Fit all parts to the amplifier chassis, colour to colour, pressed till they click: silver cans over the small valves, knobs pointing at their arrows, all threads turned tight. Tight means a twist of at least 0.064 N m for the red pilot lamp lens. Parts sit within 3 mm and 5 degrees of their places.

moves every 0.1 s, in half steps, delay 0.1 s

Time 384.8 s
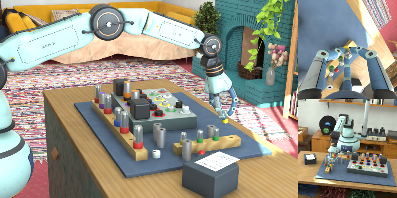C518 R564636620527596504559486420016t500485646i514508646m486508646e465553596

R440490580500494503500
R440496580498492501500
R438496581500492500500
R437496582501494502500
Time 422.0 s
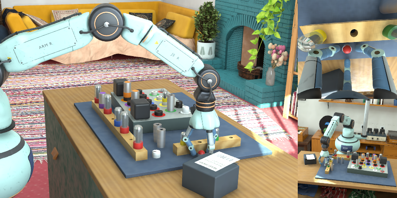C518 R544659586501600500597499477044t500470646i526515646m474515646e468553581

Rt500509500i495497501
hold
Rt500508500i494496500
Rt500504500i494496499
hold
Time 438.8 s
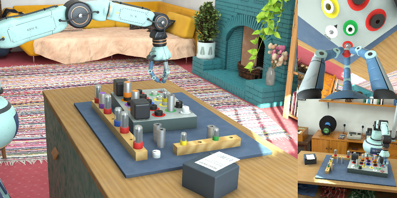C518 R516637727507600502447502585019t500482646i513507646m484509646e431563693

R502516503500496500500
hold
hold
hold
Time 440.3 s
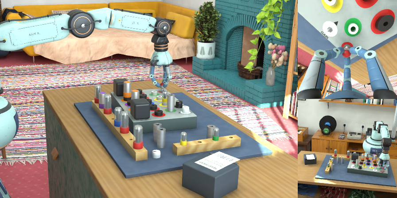C518 R516642728504600502440501580019t500482646i514507647m484509646e433571694

R500510500
R500510500
R500510500
R500510500
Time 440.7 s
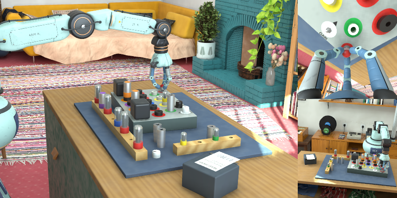C518 R516644728505600502440501580019t500482646i513507646m484509646e433572694

R500514500
R500500500
hold
hold
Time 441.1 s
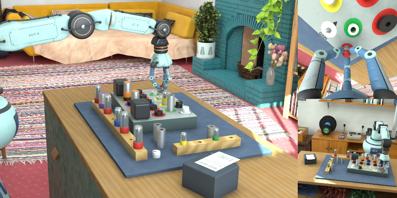C518 R516644728504600502440501580019t500482646i513507647m484509646e433572694

hold
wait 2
R500502500
R500504500
R500506500
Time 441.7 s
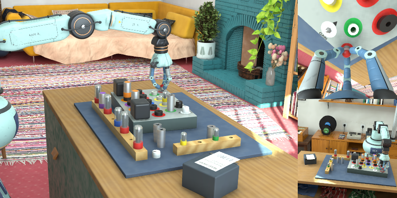C518 R516644728504600502440501580019t500482646i513507646m484509646e433572694

hold
R500508500
hold
R500504500
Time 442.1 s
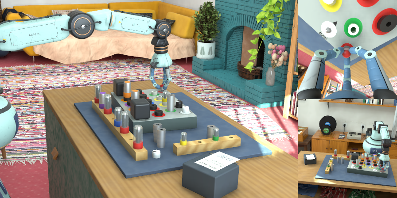C518 R516644728505600502440501580018t500482646i513507646m484509646e433572694

R499502498
R499504498
R500502500
R502498503
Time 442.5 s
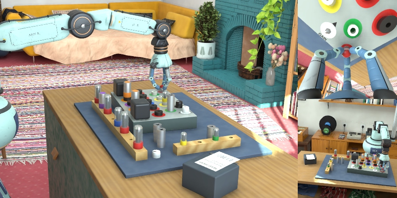C518 R516645728504600502440501580019t500482646i513507647m484509646e433571694

R500500503
R498504501
R501508502
R501508502
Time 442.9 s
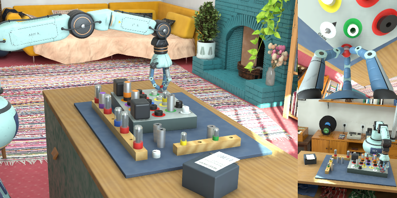C518 R516645728504600502440501580018t500481646i514507647m484509646e433572694

R500510500
R500510500498500501500
R501510502
hold
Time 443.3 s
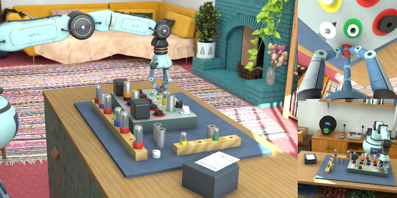C518 R516646728504600501440501580018t500481646i513507646m485508646e433573694

R500510500
Ri490492494m509492495
R500508500500500503500
R501506502
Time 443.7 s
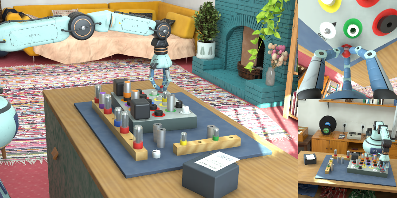C518 R516646728504600501440501580018t500481646i513506646m484508646e433573694

R502504499
hold
R498502501
R500502503
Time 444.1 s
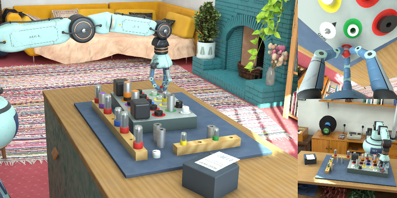C518 R516645728503600501440501580018t500481646i513506646m484508646e433576694

R501504502
R503500500
R502502503
R502502503
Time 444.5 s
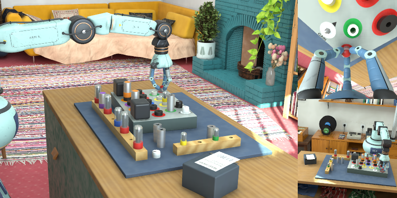C518 R516645728503600501440501580018t500481646i514507646m484508646e434577694

R504500499
R502500499
R502504499
R502506499
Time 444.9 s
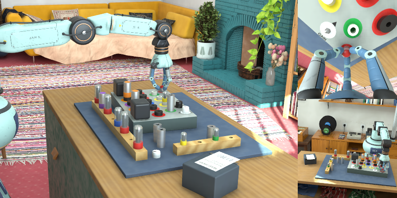C518 R516645728503600501440501580018t500481646i514507646m485508646e434578694

R502506499
R500508500
R502508499
R502504496
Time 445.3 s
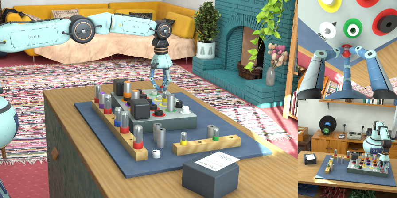C518 R516646728503600501440501580018t500481646i514506646m485508646e434577694

R501504494
R502504496t500512494i491492494m508492495
R500502497
R498502497
